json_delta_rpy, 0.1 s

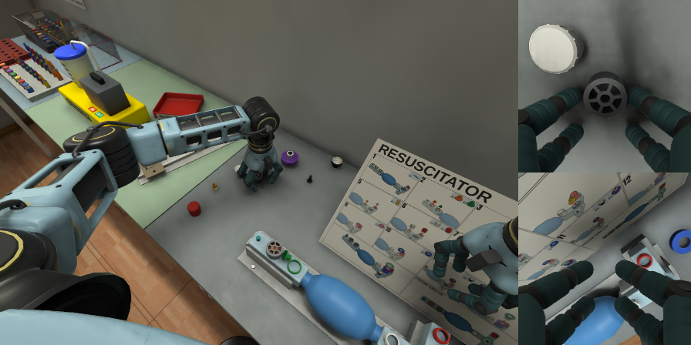R 363 -203 171, 0 1 -100, -80 -60 -1, 18, tips 19 -17 131, 19 17 131, -19 17 131, -19 -17 131. L 523 212 20, 0 0 -100, 82 -58 0, 38, tips 19 26 131, 19 -28 131, -19 -27 131, -19 28 131. Base. Camera 123 32 583, 58 27 -77, 42 -91 0

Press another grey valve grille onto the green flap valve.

{"left": {"grip": 0.25, "thumb": {"thumb_x": 0.0, "thumb_y": -2.9, "thumb_z": 0.0}, "index": {"index_x": 0.0, "index_y": 2.9, "index_z": 0.1}, "middle": {"middle_x": 0.0, "middle_y": 2.9, "middle_z": 0.1}, "ring": {"ring_x": 0.0, "ring_y": -2.9, "ring_z": 0.1}}}
